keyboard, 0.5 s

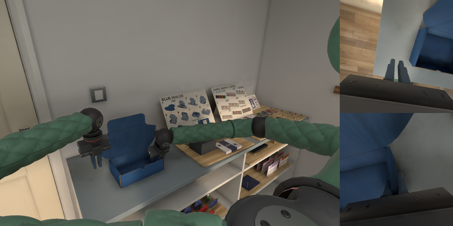R -91 586 867, -30 85 42, 82 0 58, 9. L -303 457 636, -6 99 8, 82 0 58, 10. Base. Camera 604, 0 34 94, 100 1 0

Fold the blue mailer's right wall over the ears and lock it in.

R> d1 r19 s1 z19 L> a1 f1 x9
